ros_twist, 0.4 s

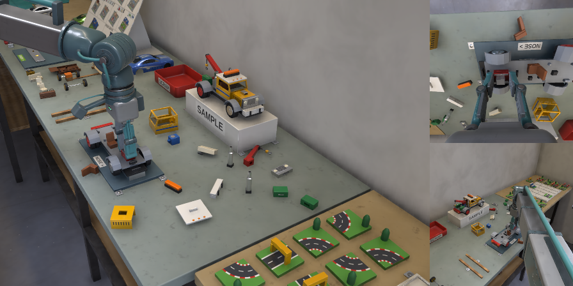R 600 -561 66, 2 -1 -100, -10 99 -1, 30. Base. Camera 386 -1425 620, 39 76 -53, 89 -45 1

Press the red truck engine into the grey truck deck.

twist: {linear: {x: 0.000, y: -0.001, z: -0.001}, angular: {x: 0.00, y: 0.00, z: 0.00}}
gripper: {position: 0.000}
cmd_vel: {linear: {x: 0.000, y: 0.000}, angular: {z: 0.000}}
